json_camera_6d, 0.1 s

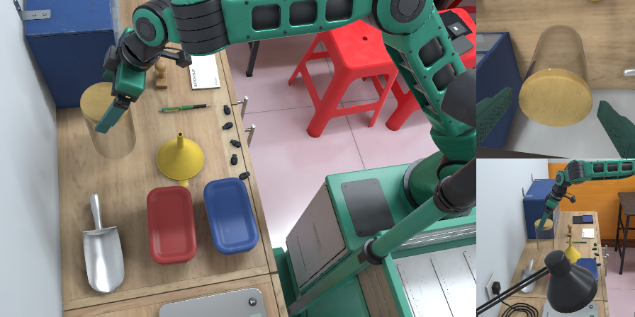R -276 -121 943, -54 38 75, 1 89 -45, 120. Camera 997, 12 -45 -89
{"arm": {"position": [-0.276, -0.121, 0.943], "rotation": [0.840, 0.235, 0.490, 0.012, 0.894, -0.449], "gripper": 0.120}}

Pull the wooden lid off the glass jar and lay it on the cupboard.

{"arm": {"position": [-0.276, -0.120, 0.943], "rotation": [0.839, 0.235, 0.490, 0.012, 0.894, -0.448], "gripper": 0.080}}
